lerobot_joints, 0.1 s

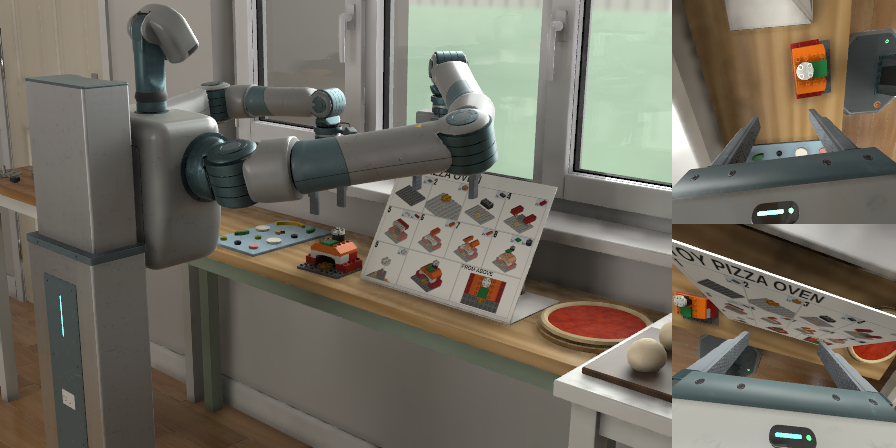R joints 107 60 -86 106 -76 106 -139, 543 -373 242, 0 0 -100, 13 -99 0, 128. L joints 95 18 -88 98 96 -93 -7, 579 13 130, 0 -1 -100, -100 -5 0, 91. Torso joints 555. Base. Camera -1018 -1534 692, 70 67 -26, 69 -72 0
{"right_j1.pos": 107.4, "right_j2.pos": 59.9, "right_j3.pos": -85.9, "right_j4.pos": 106.2, "right_j5.pos": -76.0, "right_j6.pos": 105.5, "right_j7.pos": -138.8, "right_grip.pos": 100, "left_j1.pos": 95.4, "left_j2.pos": 18.0, "left_j3.pos": -87.8, "left_j4.pos": 98.0, "left_j5.pos": 95.5, "left_j6.pos": -92.7, "left_j7.pos": -7.1, "left_grip.pos": 71, "t1.pos": 554.7, "forward.pos": 0.0, "left.pos": 0.0, "turn_left.pos": 0.0}

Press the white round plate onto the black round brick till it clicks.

{"right_j1.pos": 107.3, "right_j2.pos": 60.0, "right_j3.pos": -86.0, "right_j4.pos": 106.3, "right_j5.pos": -76.1, "right_j6.pos": 105.4, "right_j7.pos": -138.8, "right_grip.pos": 100, "left_j1.pos": 95.2, "left_j2.pos": 19.9, "left_j3.pos": -88.3, "left_j4.pos": 97.3, "left_j5.pos": 95.1, "left_j6.pos": -92.7, "left_j7.pos": -9.8, "left_grip.pos": 97, "t1.pos": 555.5, "forward.pos": 0.0, "left.pos": 0.0, "turn_left.pos": 0.0}
